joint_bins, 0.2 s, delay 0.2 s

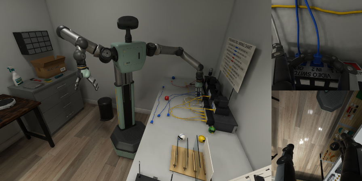R joints 32 129 -27 136 -72 30 56, 268 -470 346, 0 0 -100, 42 91 0, 126, tips 0 -75 145, 23 74 147, 0 74 147, -23 74 147. L joints 59 81 -94 64 -50 10 27, 392 702 16, 12 2 -99, -63 77 -6, 15, tips 0 19 129, 23 -96 135, 0 -13 131, -23 -99 133. Torso joints 799. Base. Camera 1191 -570 764, -77 43 -46, 49 87 -2

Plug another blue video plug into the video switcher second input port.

128 128 128 128 128 128 128 255 128 128 128 128 128 128 128 128 128 128 128 128 128 126 128 124 127 130 127 0 128 128 128 128 128 128 128 128 128 128 127 127 128 128 128 128
